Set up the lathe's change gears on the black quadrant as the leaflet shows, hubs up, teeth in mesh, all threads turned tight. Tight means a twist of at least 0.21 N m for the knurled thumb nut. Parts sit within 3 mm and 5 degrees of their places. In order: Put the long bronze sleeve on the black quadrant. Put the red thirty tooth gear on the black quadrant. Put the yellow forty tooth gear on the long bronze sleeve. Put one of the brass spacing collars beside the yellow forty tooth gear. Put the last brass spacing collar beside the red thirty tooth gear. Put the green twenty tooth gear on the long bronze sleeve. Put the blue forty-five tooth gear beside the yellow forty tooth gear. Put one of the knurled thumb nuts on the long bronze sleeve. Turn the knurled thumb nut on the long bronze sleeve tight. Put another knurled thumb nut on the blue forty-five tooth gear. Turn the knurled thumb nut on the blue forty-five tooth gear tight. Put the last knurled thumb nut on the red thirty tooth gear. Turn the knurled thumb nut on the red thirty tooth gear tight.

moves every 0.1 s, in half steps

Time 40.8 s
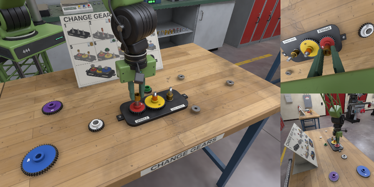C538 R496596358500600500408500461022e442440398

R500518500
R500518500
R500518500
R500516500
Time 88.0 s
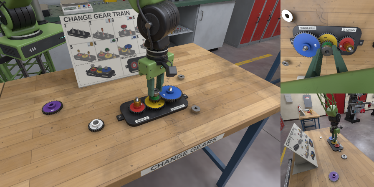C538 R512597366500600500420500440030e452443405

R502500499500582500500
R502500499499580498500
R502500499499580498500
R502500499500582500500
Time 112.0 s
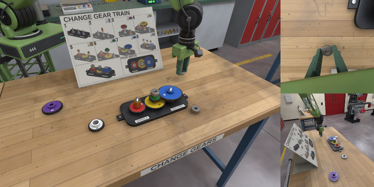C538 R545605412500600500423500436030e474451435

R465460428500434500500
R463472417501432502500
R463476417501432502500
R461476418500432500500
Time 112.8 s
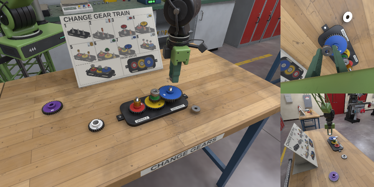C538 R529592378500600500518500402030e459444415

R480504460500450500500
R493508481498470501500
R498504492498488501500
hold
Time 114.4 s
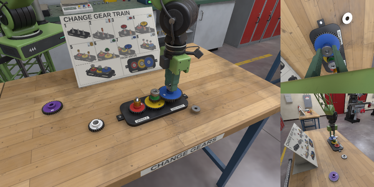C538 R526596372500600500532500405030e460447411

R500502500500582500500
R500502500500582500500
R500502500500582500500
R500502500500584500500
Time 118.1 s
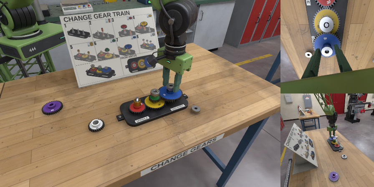C538 R526597373500600500437500578040e460447411

R500500500500420500500
R500500500500420500500
R500500500500420500500
R500500500500418500500
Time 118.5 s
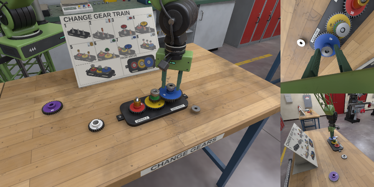C538 R526597373500600500404500529040e460447411

R500500500500418500500
R500500500500420500500
R500500500500420500500
R500500500500420500500
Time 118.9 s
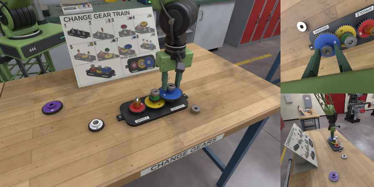C538 R526597373500600501407500462040e460447411

R500500500500420500500
R500500500500420500500
R502500499500418500500
R502500499500418500500
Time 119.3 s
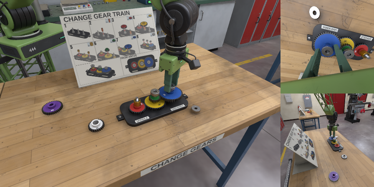C538 R527597373500600501446500416040e460447411

R500500500499420498500
R500500500499420498500
R500500500500420500500
R500500500500420500500
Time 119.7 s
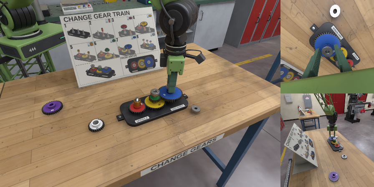C538 R527597373500600500502500400040e460447411

R500500500500420500500
R498500501498418501500
R500500500498418501500
R500500500500420500500
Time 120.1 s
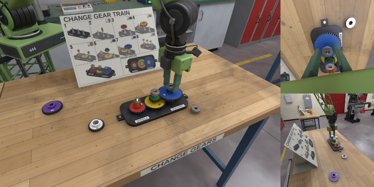C538 R527596373500600500559500419040e460447411

R499500498500420500500
R500500500500420500500
R500498500500420500500
R500500500500420500500
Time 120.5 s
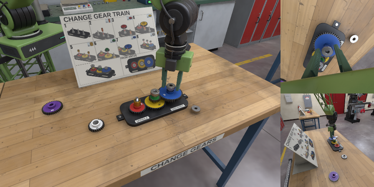C538 R526596372500600500594500467040e460447411

R500502500500420500500
R500500500500418500500
R500500500500418500500
R500500500500420500500
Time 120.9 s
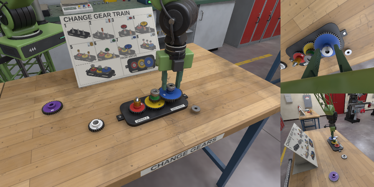C538 R526597373500600500596500526040e460447411

R500500500500420500500
R500500500500420500500
R500500500500424500500
R500500500500452500500
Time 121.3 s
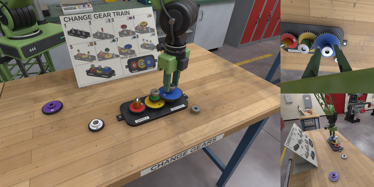C538 R526597373500600500568500574040e460447411

hold
hold
R500500500500500500460
hold
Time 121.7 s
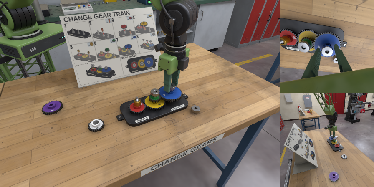C538 R526597373500600500566500575040e460447411

hold
hold
hold
hold
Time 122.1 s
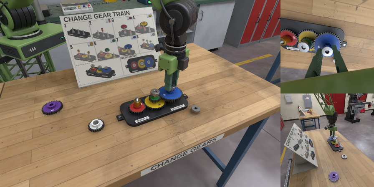C538 R526597373500600500566500576030e460447411

R500500500500534500500
R500500500500568500500
R500500500500580500500
R500500500500580500500
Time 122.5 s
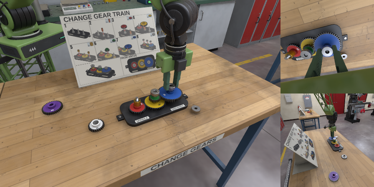C538 R526597373500600500593500538030e460447411

R500500500500580500500
R500500500500582500500
R500500500500582500500
R500500500500580500500
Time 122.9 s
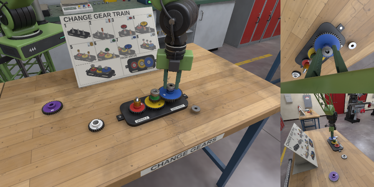C538 R527597373500600500598500478030e460447411

R500500500500580500500
R500500500500582500500
R500500500500582500500
R500500500500580500500
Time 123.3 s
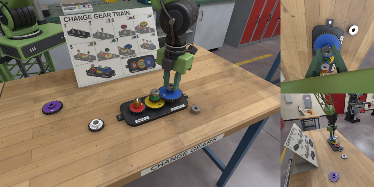C538 R527597373500600500573500432030e460447411

R500500500500580500500
R500500500500580500500
R500500500500580500500
R500500500500582500500
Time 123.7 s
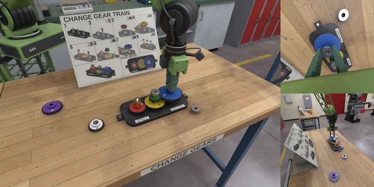C538 R527597372500600500515500401030e460447411

R500500500500582500500
R500500500500580500500
R498500501500580500500
R498500501500582500500
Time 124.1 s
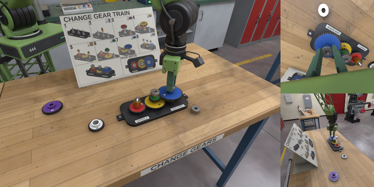C538 R527597372500600500456500410030e460447411

R498500501500582500500
R500500500500580500500
R500500500500580500500
R500500500500580500500
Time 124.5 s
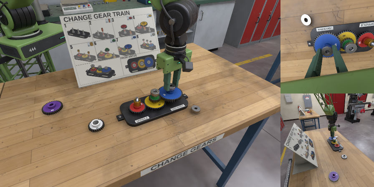C538 R527597372500600500413500451030e460447411

R500500500500580500500
R500500500500582500500
R500500500500582500500
R500500500500580500500
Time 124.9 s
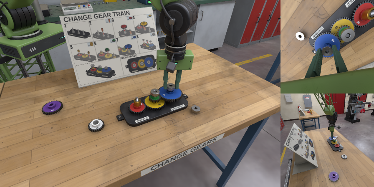C538 R527597372500600500400500509030e460447411

R501500502500580500500
R501500502500582500500
R500500500500582500500
R500500500500580500500
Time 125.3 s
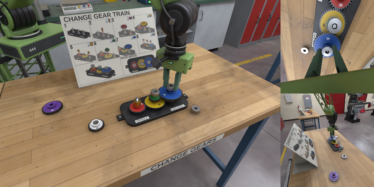C538 R526597372500600500419500559030e460447411

R500500500500580500500
R501500502500580500500
R501500502500582500500
R500500500500582500500
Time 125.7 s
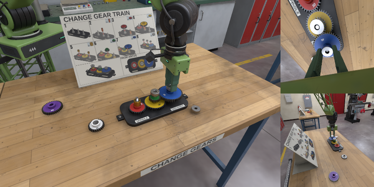C538 R526597372500600500474500596030e460447411

R500500500499580498500
R500500500499580498500
R500500500500576500510
R500500500500548500500
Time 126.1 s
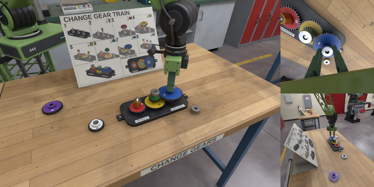C538 R526597372500600500529500596035e460447411

hold
hold
hold
hold
R500500500500466500500
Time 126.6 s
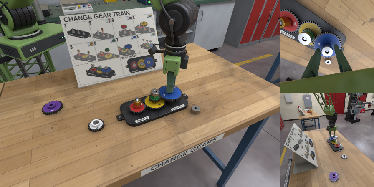C538 R526597372500600500529500596040e460447411

R500500500500434500500
R500500500500420500500
R500500500500418500500
R500500500500420500500
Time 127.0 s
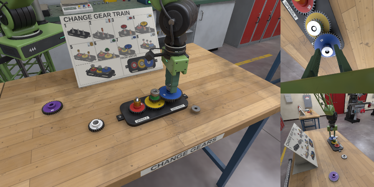C538 R526597372500600500470500595040e460447411

R500500500500420500500
R500500500500420500500
R500500500500420500500
R500500500500418500500
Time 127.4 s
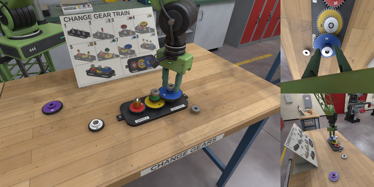C538 R526597372500600500422500562040e460447411

R500500500500418500500
R500500500500420500500
R500500500500420500500
R500500500500420500500
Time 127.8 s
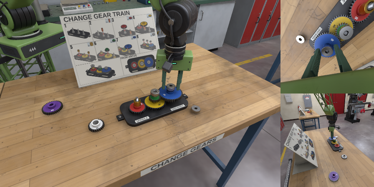C538 R526597372500600500401500514040e460447411

R500500500500420500500
R500500500500420500500
R500500500498418501500
R500500500498418501500
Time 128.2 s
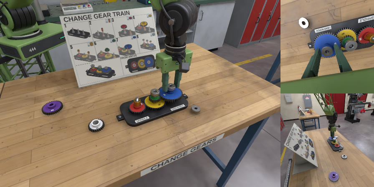C538 R526597372500600500414500448040e460447411

R501500502500420500500
R500500500500420500500
R500500500500420500500
R500500500500420500500
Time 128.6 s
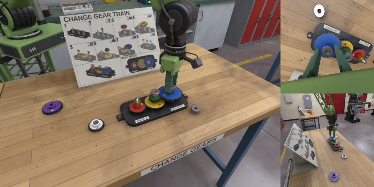C538 R527597373500600500458500409040e460447411

R500500500500420500500
R500500500500418500500
R500500500500418500500
R500500500500420500500
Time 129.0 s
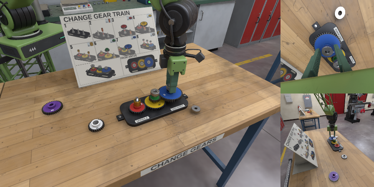C538 R527597373500600500518500402040e460447411

R500500500500420500500
R500500500498420501500
R500500500498420501500
R500500500500420500500
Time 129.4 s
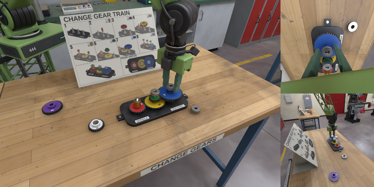C538 R527597373500600500570500429040e460447411

R500500500500418500500
R500500500500418500500
R500500500500420500500
R499500498500420500500
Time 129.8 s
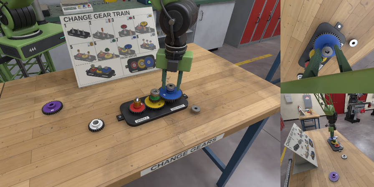C538 R527597372500600500598500481040e460447411

R500500500500420500500
R500500500500420500500
R500500500500420500500
R500500500500418500500
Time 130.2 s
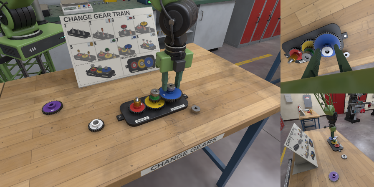C538 R526597372500600500592500540040e460447411

R500500500500418500500
R500500500500426500500
R500500500500454500500
R500500500500482500500
